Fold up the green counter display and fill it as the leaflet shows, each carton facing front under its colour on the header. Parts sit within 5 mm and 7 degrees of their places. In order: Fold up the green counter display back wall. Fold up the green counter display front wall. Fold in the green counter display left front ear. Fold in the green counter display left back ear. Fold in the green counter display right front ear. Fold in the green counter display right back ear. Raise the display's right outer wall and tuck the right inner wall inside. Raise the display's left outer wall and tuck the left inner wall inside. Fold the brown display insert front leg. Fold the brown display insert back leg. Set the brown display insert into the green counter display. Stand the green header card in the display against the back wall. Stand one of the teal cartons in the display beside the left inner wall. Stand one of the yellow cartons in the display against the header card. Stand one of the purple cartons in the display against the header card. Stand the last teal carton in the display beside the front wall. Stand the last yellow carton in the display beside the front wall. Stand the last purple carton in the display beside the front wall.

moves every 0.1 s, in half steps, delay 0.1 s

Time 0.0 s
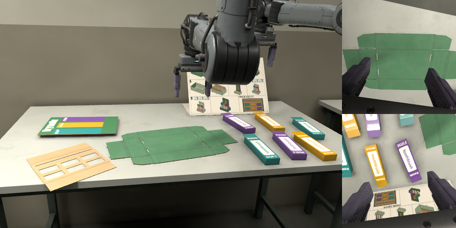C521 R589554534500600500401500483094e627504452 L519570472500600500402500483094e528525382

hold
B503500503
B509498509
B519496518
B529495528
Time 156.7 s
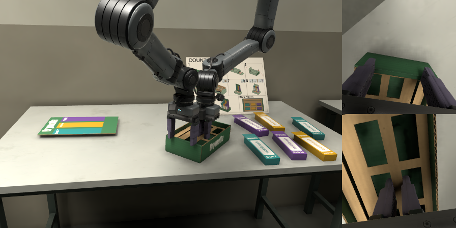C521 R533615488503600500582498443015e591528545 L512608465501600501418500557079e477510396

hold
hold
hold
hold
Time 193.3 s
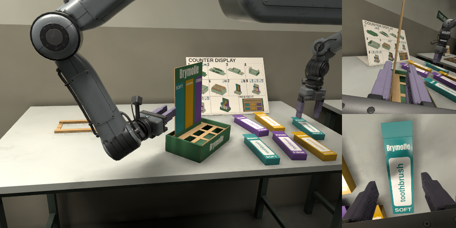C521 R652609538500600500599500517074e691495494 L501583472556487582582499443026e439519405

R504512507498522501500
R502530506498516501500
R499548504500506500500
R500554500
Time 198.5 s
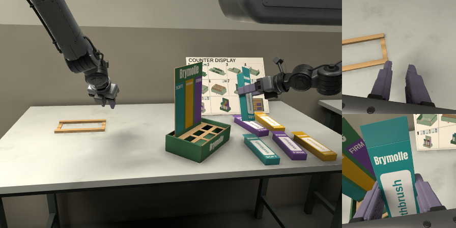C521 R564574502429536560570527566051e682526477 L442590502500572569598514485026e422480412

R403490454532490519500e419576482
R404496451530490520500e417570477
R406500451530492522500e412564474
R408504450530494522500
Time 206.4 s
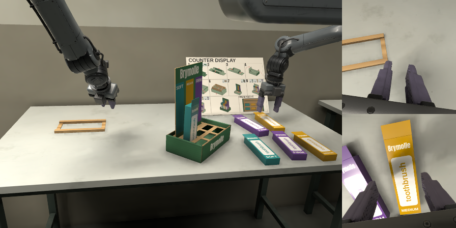C521 R614609552498600502598502519074e666510508 L442590502500572569598514485026e422480412

hold
hold
R499500498
R500504500
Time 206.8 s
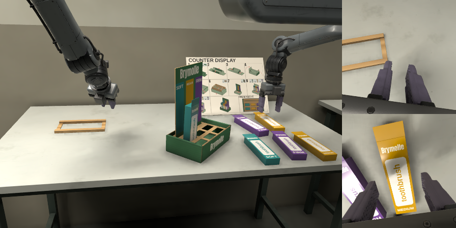C521 R615609553500600500598500518074e665510509 L442590502500572569598514485026e422480412

R499530503
R497556503
R496562501
R499552503502498499497
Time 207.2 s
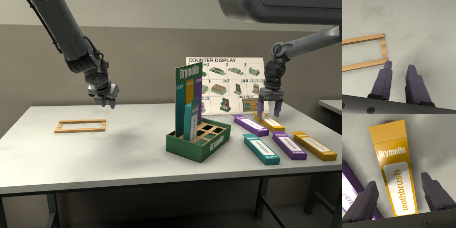C521 R614618553500600500598500518074e661514508 L442590502500572569598514485026e422480412

R503536501502498499496
R502520499
R500508500
R498502501500500500497
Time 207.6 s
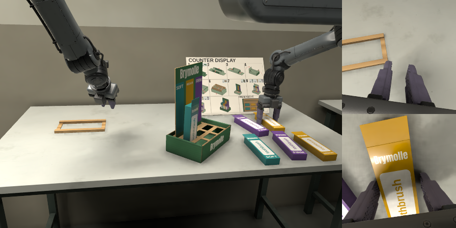C521 R614624553500600500598500519070e659517508 L442590502500572569598514485026e422480412

hold
R500498500500500500497
hold
R500500500500500500497
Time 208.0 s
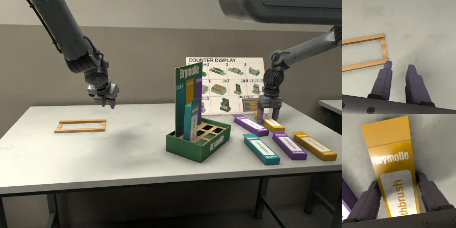C521 R614624553500600500598500519064e659516508 L442590502500572569598514485026e422480412

hold
R500500500500500500497
hold
R500500500500500500497
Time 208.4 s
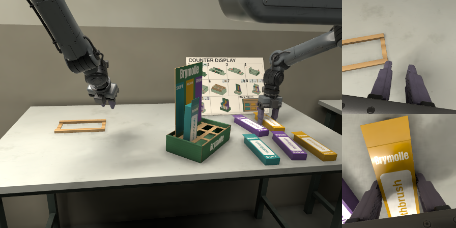C521 R614624553500600500598500519058e659516508 L442590502500572569598514485026e422480412

hold
R500500500500500500497
hold
R500500500500500500497
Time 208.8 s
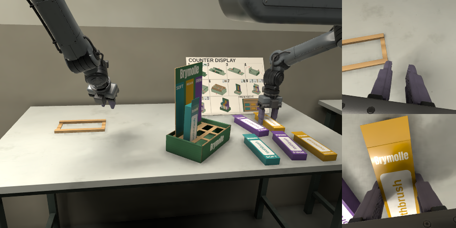C521 R614624553500600500598500519051e659517508 L442590502500572569598514485026e422480412

hold
R500496500
R500486500
R501468502
R501446502
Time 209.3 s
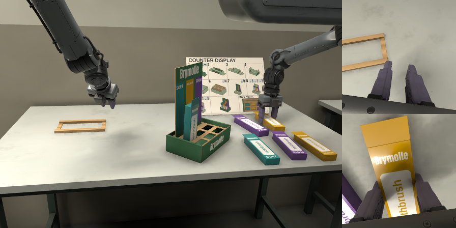C521 R614620553500600500598500519051e660515508 L442590502500572569598514485026e422480412

R495440497503500503500
R481458487508498510500
R469474476514496517500
R456472468519494521500
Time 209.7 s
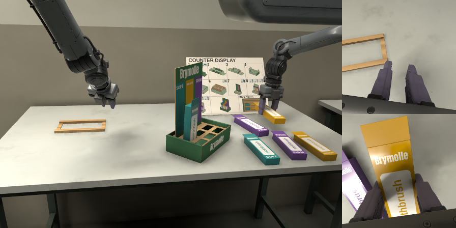C521 R610611551493600507598505521051e669512505 L442590502500572569598514485026e422480412

R449464466525492524500
R449460466527490525500
R449458466527490525500
R449458466528490522500
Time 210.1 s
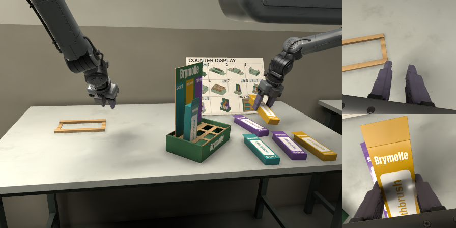C521 R599602543475594525594517530051e681510496 L442590502500572569598514485026e422480412

R447458467528490522500
R447456467528490522500
R449456466528490522500
R449456466528488522500e518500473
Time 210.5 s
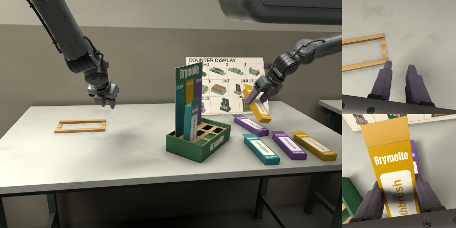C521 R588592536458581541588524541051e688510488 L442590502500572569598514485026e422480412

R447458467530488522500
R447458467530490522500
R446462463530490520500
R444462464532490519500
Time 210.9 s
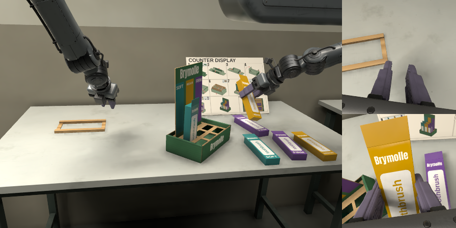C521 R576583527443563553580526554051e689514482 L442590502500572569598514485026e422480412

R444464464532490521500
R445468461530492522500
R445474459530492522500
R444478457532492519500
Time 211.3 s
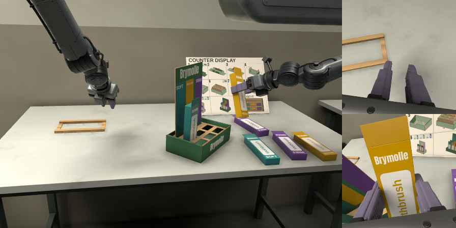C521 R564577519431540560571524566051e684524477 L442590502500572569598514485026e422480412

R443480455532492519500
R440486452530492522500
R438492451528492522500
R436500447528490522500e439550480
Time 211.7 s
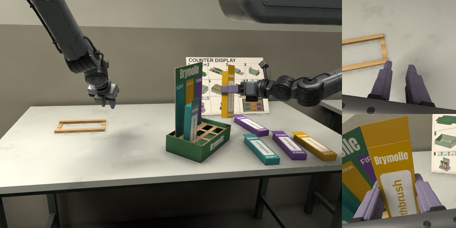C521 R550573508423515562564518575051e673536471 L442590502500572569598514485026e422480412

R436506445528492522500e432550480
R433512444528492522500
R438514445524494522500
R452514457518496517500
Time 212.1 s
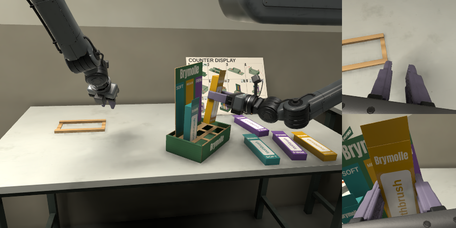C521 R536576496419489558556512582051e657547465 L442590502500572569598514485026e422480412

R470512472512498511500
R488506489506498504500
R497502499
hold
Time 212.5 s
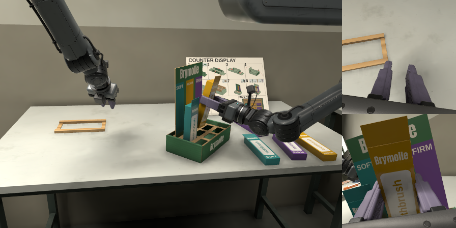C521 R532577492419481555555510583051e651549462 L442590502500572569598514485026e422480412

hold
R503516501
R506532504
R505532503
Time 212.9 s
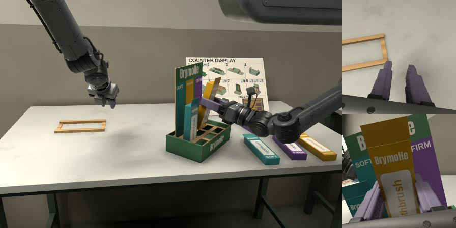C521 R533581493419481555555510583051e650550461 L442590502500572569598514485026e422480412

R503522501
R505512503
R509506503
R501510504498502494500
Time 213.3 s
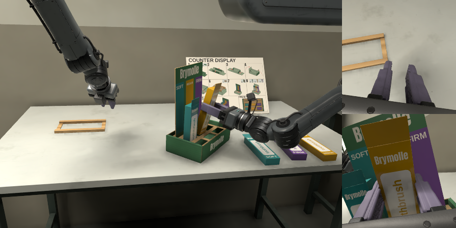C521 R534584493419481555555510583051e650550460 L442590502500572569598514485026e422480412

R489516504498502486500
R477518501499500477500
R475520502498500475500
R485514501499500484500
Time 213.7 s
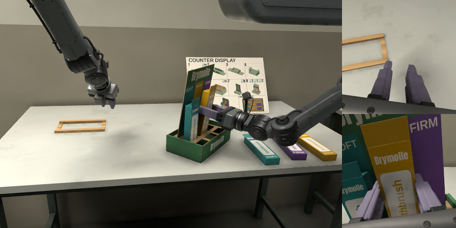C521 R530588494418494557556503583051e649550462 L442590502500572569598514485026e422480412

hold
hold
R500500500
hold
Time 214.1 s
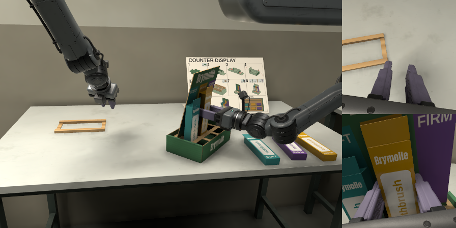C521 R530589494417496556556502583051e649550462 L442590502500572569598514485026e422480412

R498504501
R494518500499500496500
R491532499498500492500
R493532498500500494500
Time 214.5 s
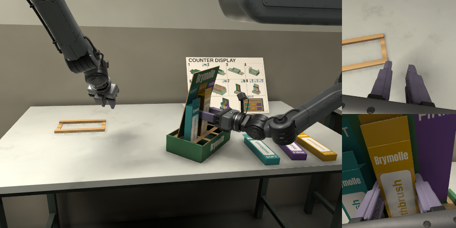C521 R528593494417499556556501583051e647551462 L442590502500572569598514485026e422480412

R497524499
R500516500499500498500
R500508500497500499510
hold
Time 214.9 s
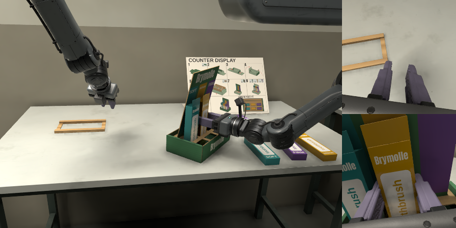C521 R528596494417500556556500583051e645551461 L442590502500572569598514485026e422480412

hold
R500500500
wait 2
R502500499
R510500492
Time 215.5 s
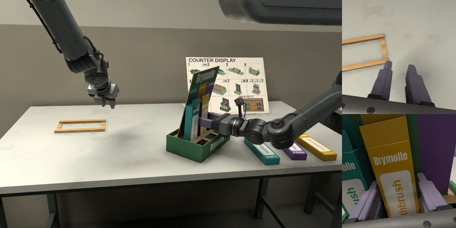C521 R528596494417500556556500583061e645551461 L442590502500572569598514485026e422480412

R522500484
R539502472
R553500464
R555500463
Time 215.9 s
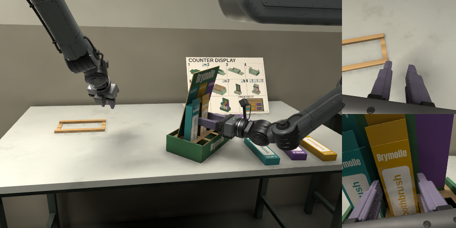C521 R534597489417501556556500583061e652550458 L442590502500572569598514485026e422480412

R547500470
R524498484
R506500494
hold
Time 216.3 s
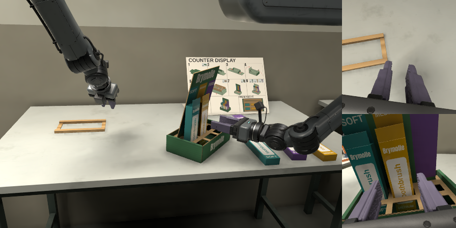C521 R543596484417501556556500583061e657548456 L442590502500572569598514485026e422480412

hold
R517502526492502494513
R533506555483504487500e540474539
R546508576477504480500e553464552
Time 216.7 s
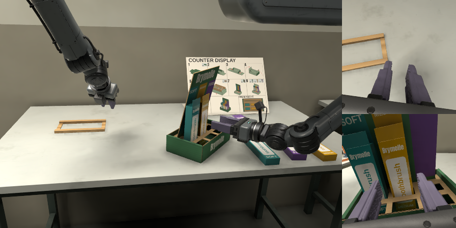C521 R545597487418506557557502582061e661546460 L442590502500572569598514485026e422480411

R549510579472504478500e557456553
R546508577469506476500
R544508576469506476500
R538508572470506478500
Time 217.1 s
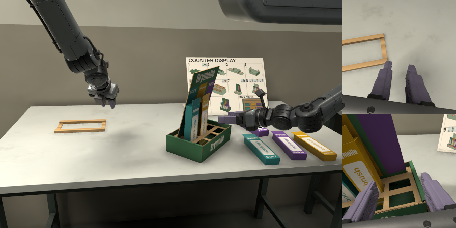C521 R555599504424531556562510578074e673536471 L442590502500572569598514485026e422480412

R537508568470508478500
R533508563469508476500
R530508560471508476500
R529508558472510478500
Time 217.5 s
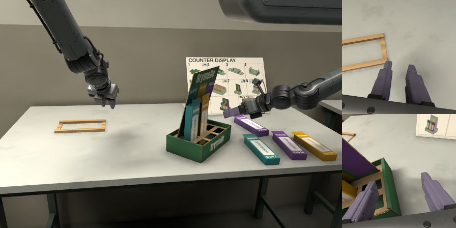C521 R563601519434556551568516571074e678527481 L442590502500572569598514485026e422480412

R526508553470510478500
R524508549469510476500
R522508548470510474500
R520510542471510476500
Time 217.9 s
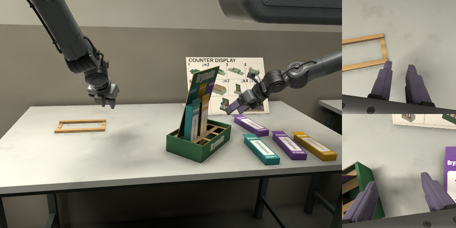C521 R569602531450576541577518561074e675522490 L442590502500572569598514485026e422480412

R519510538471510476500
R518510534470510474500
R515510533472510473500
R514512529472510473500
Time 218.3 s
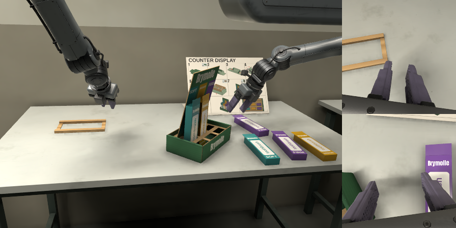C521 R573604540468591527585515551074e665522500 L442590502500572569598514485026e422480412

R512514523472510473500
R511516522474510471500
R510516518474510471500
R508512512480508477500
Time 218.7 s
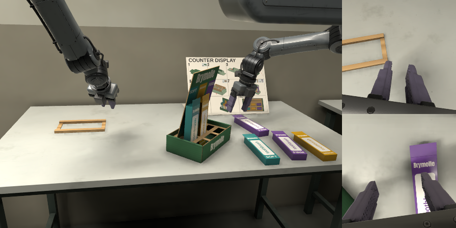C521 R576607546489599509591506542074e646521510 L442590502500572569598514485026e422480412

R507510508486506483500
R505506503492502490500
R500502500
R499502498499500498500
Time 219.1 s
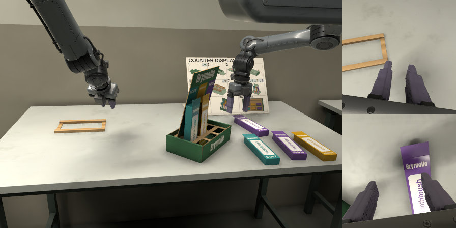C521 R577608547499600501592500538074e639519513 L442590502500572569598514485026e422480412

hold
hold
R525500492e528488503
R549500482e555484501
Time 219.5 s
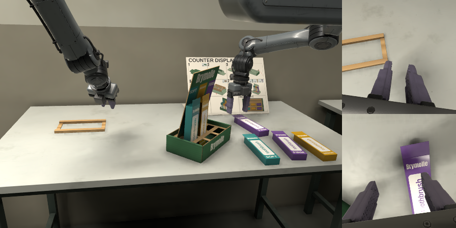C521 R577609547500600501592500538074e640519513 L442590502500572569598514485026e422480412

R562500478
R554500478498500501500
R531500486
hold
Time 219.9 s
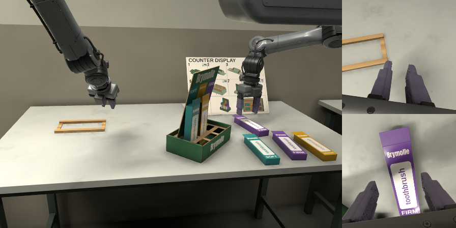C521 R589609542500600500592500538074e652517511 L442590502500572569598514485026e422480411

hold
hold
R498532501
R497560503500498500500
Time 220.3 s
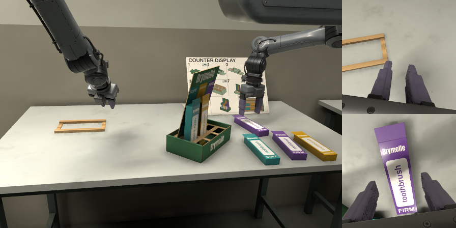C521 R589609542500600500592500538074e651518511 L442590502500572569598514485026e422480411

R497564499
R500550500500500500497
R500536500500500500496
R500520500
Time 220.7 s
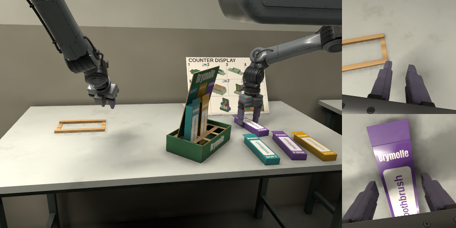C521 R589622542500600499592500539074e647522509 L442590502500572569598514485026e422480411

R500508500
R500502500500500500497
hold
R500500500500500500497
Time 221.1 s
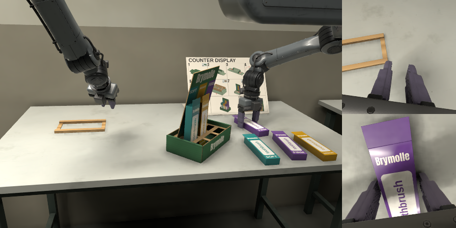C521 R589624542500600500592500539067e646522509 L442590502500572569598514485026e422480412

hold
R500500500500500500497
hold
R500500500500500500497
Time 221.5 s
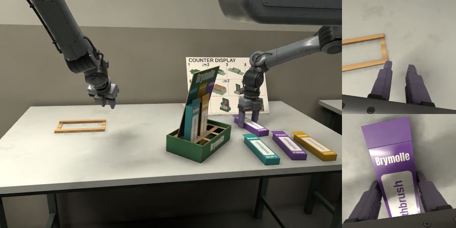C521 R589624542500600499592500539061e646522509 L442590502500572569598514485026e422480411

hold
R501500502500500500497
hold
R500500500500500500497
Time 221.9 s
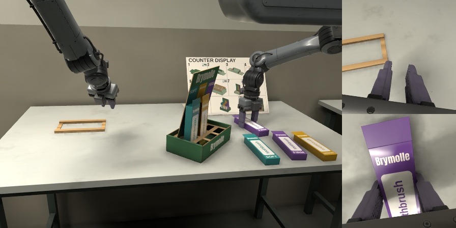C521 R589624543500600499592500539055e646522509 L442590502500572569598514485026e422480411

hold
R500500500500500500497
hold
R500494500
R500484500
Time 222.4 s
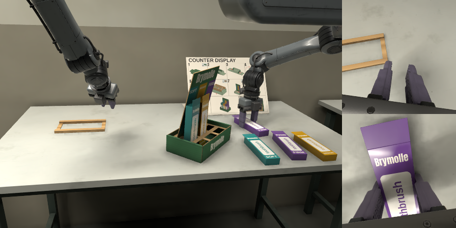C521 R589624543500600499592500539051e646522509 L442590502500572569598514485026e422480411

R500466500
R500444500
R498442501503500503500
R489462497510498511500
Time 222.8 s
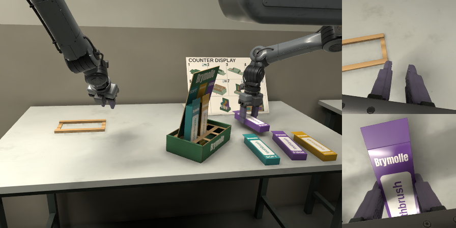C521 R589615543499600500592500539051e651519510 L442590502500572569598514485026e422480411

R482476489517496520500
R478474484523494524500
R478468484526492527500
R477464482526492529500
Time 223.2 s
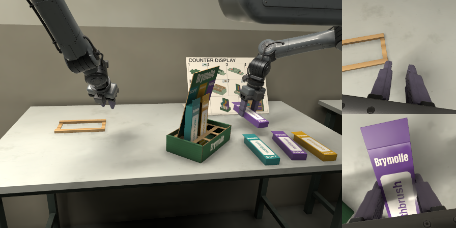C521 R585608540484598514590508543051e665518504 L442590502500572569598514485026e422480411

R480460477526492527500
R481458473526492527500
R481458473526492527500
R480458471528492527500
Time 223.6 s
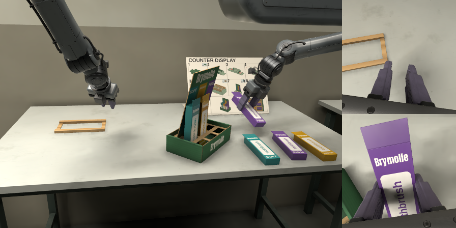C521 R580599535464588531584517551051e679516494 L442590502500572569598514485026e422480411

R479454469528492527500
R481454466528492527500
R481456468530492528500
R479458467530492526500
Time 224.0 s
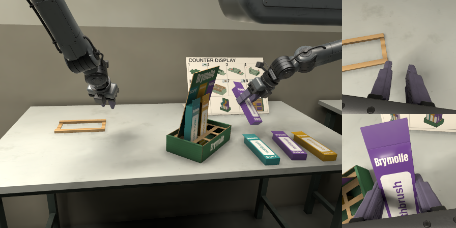C521 R576589528445571545577521560051e688515483 L442590502500572569598514485026e422480411

R476458466530492526500
R474460466530494526500
R472464465530494526500
R467468464530494526500
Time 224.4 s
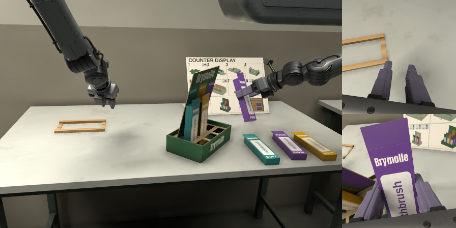C521 R571580520431548554569521569051e689519476 L442590502500572569598514485026e422480411

R464472468530494526500
R460476469530494526500
R456482468528494527500
R450490470528496527500
